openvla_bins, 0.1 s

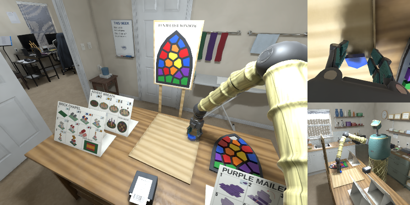R 301 238 949, 0 83 55, 64 43 -64, 66. Base. Head 0 33. Camera 1626, 0 -83 -55

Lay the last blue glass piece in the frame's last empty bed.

131 120 123 128 127 127 123 128 128 128 128 128
